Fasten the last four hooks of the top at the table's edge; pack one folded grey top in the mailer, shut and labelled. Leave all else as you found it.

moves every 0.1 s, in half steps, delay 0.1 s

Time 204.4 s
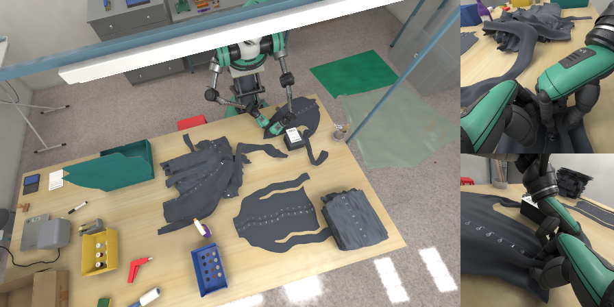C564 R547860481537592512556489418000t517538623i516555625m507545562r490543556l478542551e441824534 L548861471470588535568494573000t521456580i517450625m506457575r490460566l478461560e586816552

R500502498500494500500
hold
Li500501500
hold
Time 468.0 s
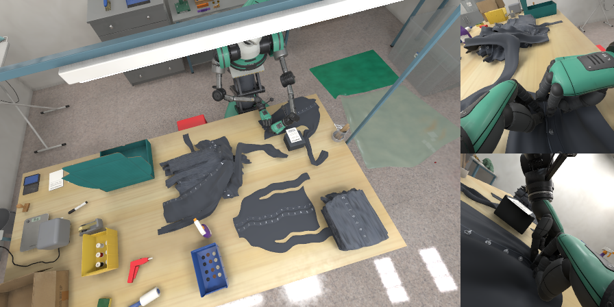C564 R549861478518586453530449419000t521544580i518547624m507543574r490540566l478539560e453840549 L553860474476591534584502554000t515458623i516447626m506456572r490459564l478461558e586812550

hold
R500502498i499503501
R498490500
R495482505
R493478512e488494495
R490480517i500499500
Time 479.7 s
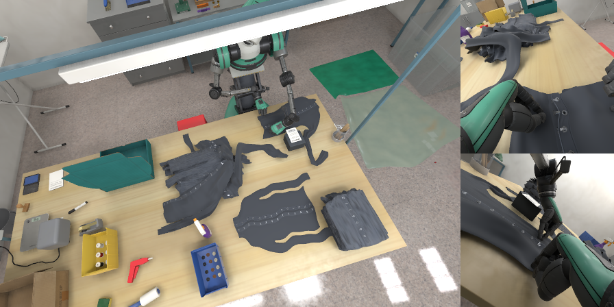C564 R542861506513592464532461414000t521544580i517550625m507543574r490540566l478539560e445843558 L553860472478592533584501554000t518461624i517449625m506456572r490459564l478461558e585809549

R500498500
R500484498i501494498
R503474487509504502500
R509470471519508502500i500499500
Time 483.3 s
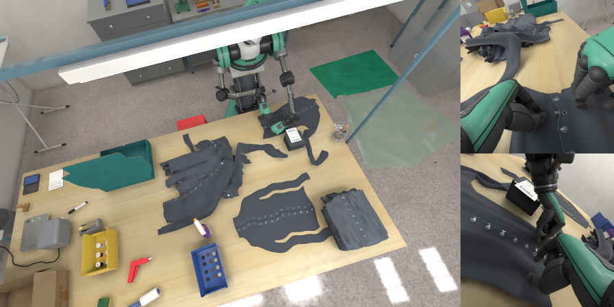C564 R546856495506599490525488404013t515527624i515566625m507544574r490540565l479539559e460841549 L553860472478592533584501554000t518461624i517449625m506456572r490459564l478461558e585809549

R508508473509500502500e511484477
R505506480507500502500t499496501l500500501e504486481
hold
hold
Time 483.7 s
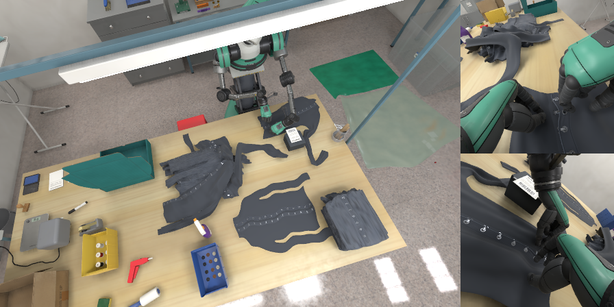C564 R547857491505600496524495403013t515527625i516566625m506544575r490540566l479539560e463838545 L553860472478592533584501554000t518461624i517449625m506456572r490459564l478461558e585809549

hold
hold
R497504497
R497510497
R495512497
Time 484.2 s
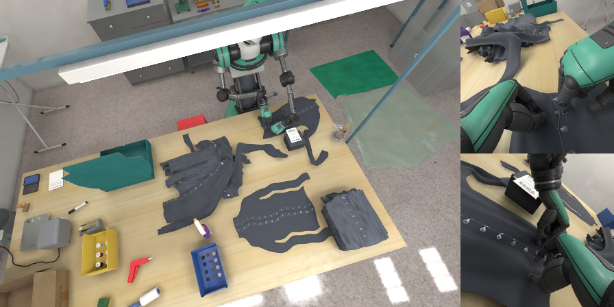C564 R547857490505600496524495403014t515526624i516566625m506544575r490540566l478539560e463838545 L553860472478592533584501554000t518461624i517449625m506456572r490459564l478461558e585809549

R497514497
R497512497
R499514496
R500514498
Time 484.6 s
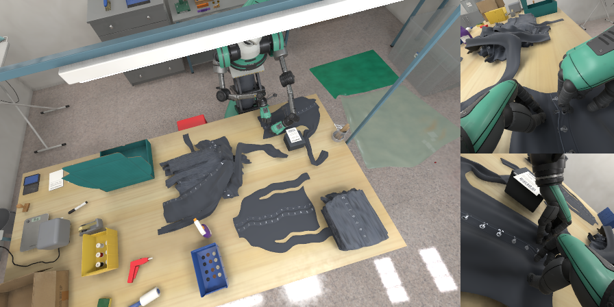C564 R546860490505600496524495403014t515527624i516566625m506544575r490540566l478539560e462838546 L553860472478592533584501554000t518461624i517449625m506456572r490459564l478461558e585809549

R500514498
R500514498t500501500
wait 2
R498514500t500503499i500497499m500500499
R499512502t501514496i501487496m500500497r500500498l501500498
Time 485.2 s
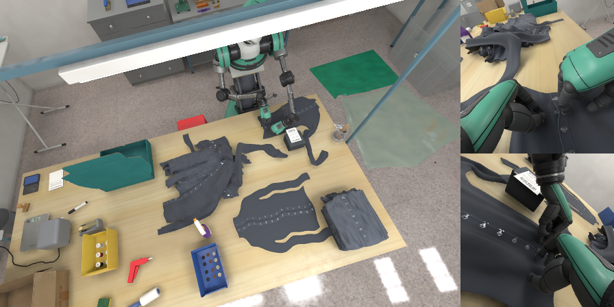C564 R546860490505600496524495403013t515527624i516566625m506544575r490540566l478539560e462839546 L553860472478592532584501554000t518460624i517449625m506456572r490459564l478461558e585809549

R497512503498500500500t503526491i504475490r500500497
R499510502t504534485i506468484m500500497l501500497
R497506505t504527487m500500497r500500497l501500497
R498506507t504527487i505474486m500500497r500500497
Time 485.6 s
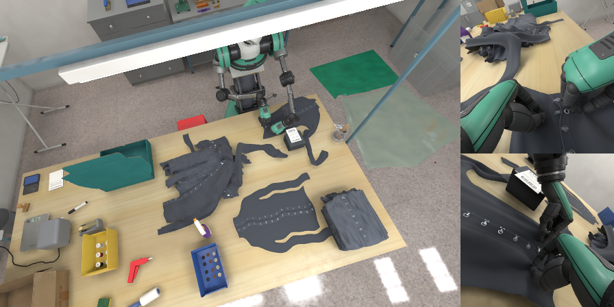C564 R546861491505600495524494403000t516540621i517555622m506544572r490540564l479539558e461839546 L553860472478592533584501554000t518461624i517449625m506456572r490459564l478461558e585809549

R499506504i505472485m500500497r500500497l500500498
Rm500500497r500500497l500500498
Rt503523489i505475488m500500497l500500498
Rt502519492i503479491m500500497r500500497l500501498
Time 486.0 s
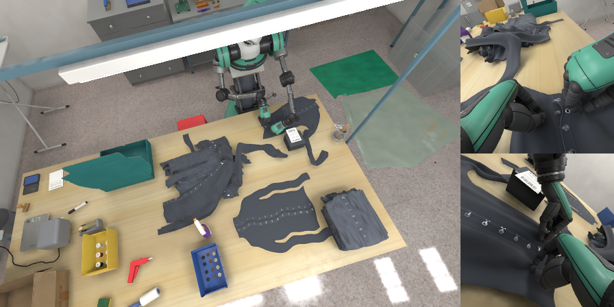C564 R546861492505600495524493403000t516541621i517556623m506544568r491540561l479539555e461839547 L553860472478592533584501554000t518461624i517449625m506456572r490459564l478461558e585809549

Rt501514495i502484494m500500497l500501498
Rt501509497i502488496m500500497r499501498l500501498
Rt500506499i500492498
Rt501504499i501493498m500501498l500501499
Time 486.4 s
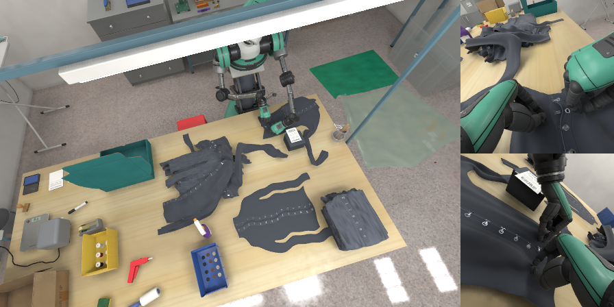C564 R546861492505600494524493403000t515540622i516556624m506544564r491540558l479540552e461839547 L553860472478592533584501554000t518461624i517449625m506456572r490459564l478461558e585809549

R500504500t500502500i500495499r500502499
R500502498t500501500i500497499m500500501r500502500
R501498496t500499501i500498500m500499503r500501501l500500501
R502496493i500499500m500499504r500500502l500499502
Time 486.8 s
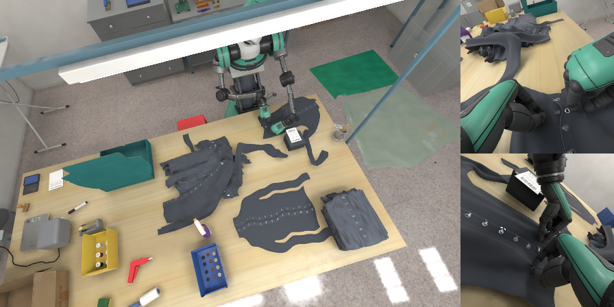C564 R546860492505600495524494403000t515539623i516556624m506545563r490542557l478541551e461839547 L553860472478592533584501554000t518461624i517449625m506456572r490459564l478461558e585809549

R503498489t500499500m500500504r500499503l501499503
R503498487m500500504r500499504l501499503
R505498486t500499500i500499500m500500504l501499503
R505498486i500501500r500500503
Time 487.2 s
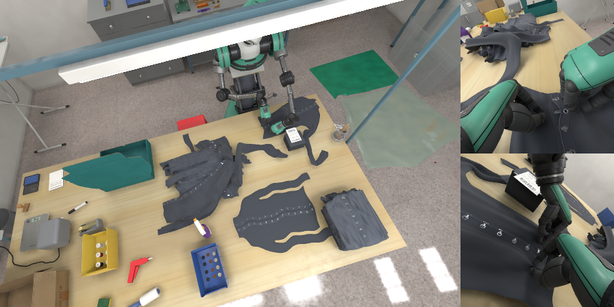C564 R546860490505600495524494403000t515538624i516556625m506544568r490541560l479540554e462839546 L553860472478592533584501554000t518461624i517449625m506456572r490459564l478461558e585809549

R503500489m500500502l500500502
Rm500500502r500500502
hold
Rl500500501
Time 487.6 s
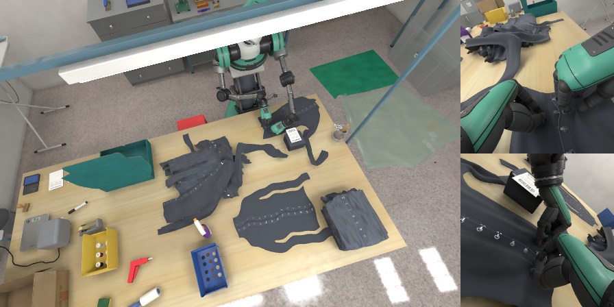C564 R547859489505600495524494403000t515537624i516557625m506544571r490541563l479540557e463838545 L553860472478592533584501554000t518461624i517449625m506456572r490459564l478461558e585809549

Rt500496501i499504501m500500502r500500502l500500502
hold
Rm500500502
Ri500501500r500499501l501499501
hold
L500502498
hold
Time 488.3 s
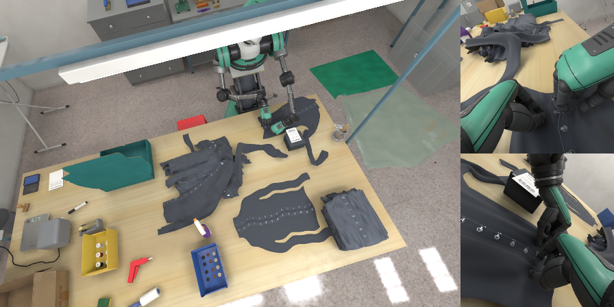C564 R547859489505600495524494403004t515533625i516560625m506544574r490540566l479539560e463838545 L553860472478592533584501554000t518461624i517449625m506456572r490459564l478461558e585809549

hold
hold
L500502502
R500498500
R500492500502500500500
